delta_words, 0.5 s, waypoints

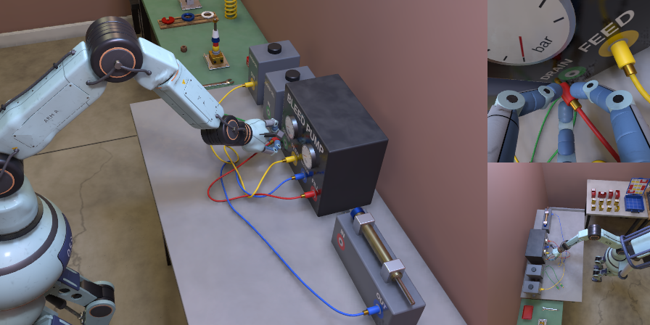R 99 997 1117, 57 61 56, -43 80 -43, 13, tips 0 -17 147, 13 3 146, -13 3 146. Base. Camera 1931, 1 70 72, 100 -1 0

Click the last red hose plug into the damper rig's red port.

R right 18 up 10 near 186 tipnear 1 cw 14 tipleft 3 close 13t500500500i484498493m516498493 B500500500
